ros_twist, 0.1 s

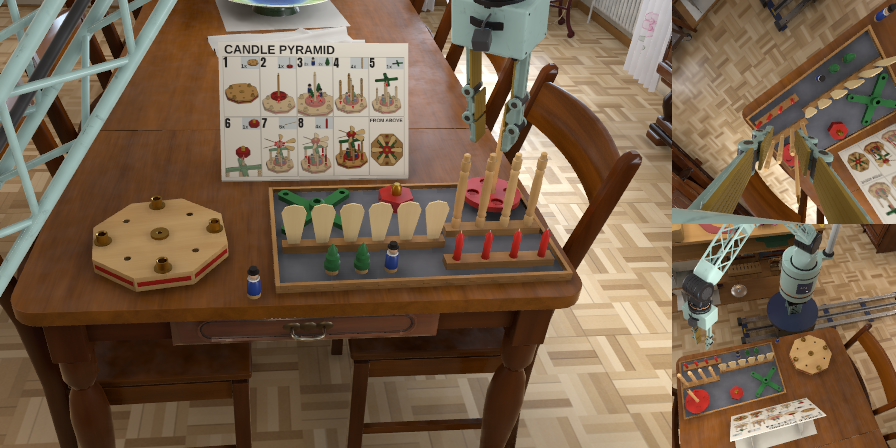R 617 -735 1045, 12 -17 -98, 70 72 -4, 44. Base. Camera -358 -345 1544, 82 -11 -57, -11 -99 4

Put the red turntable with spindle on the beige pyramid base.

twist: {linear: {x: 0.260, y: -0.095, z: 0.030}, angular: {x: -0.07, y: -0.16, z: -0.52}}
gripper: {position: 0.044}
cmd_vel: {linear: {x: 0.000, y: 0.000}, angular: {z: 0.00}}
